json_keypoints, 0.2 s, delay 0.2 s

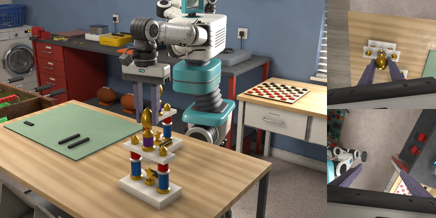R 138 -507 1093, 0 0 -100, 0 -100 0, 128. L -68 773 1105, 0 0 -100, 100 -3 0, 39. Base. Camera -508 1646 1506, 38 -85 -35, -92 -40 -1
{"right": {"points": [138.2, -506.5, 1213.1, 138.2, -432.5, 1093.1, 138.2, -580.5, 1093.1]}, "left": {"points": [-67.6, 772.9, 1224.6, -38.5, 772.0, 1104.6, -97.1, 773.9, 1104.7]}, "base": [0.0, 0.0, 0.000]}

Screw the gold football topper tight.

{"right": {"points": [138.5, -506.3, 1212.9, 138.5, -432.3, 1092.9, 138.5, -580.3, 1092.9]}, "left": {"points": [-67.6, 772.9, 1224.6, -32.0, 771.8, 1104.6, -103.6, 774.1, 1104.7]}}
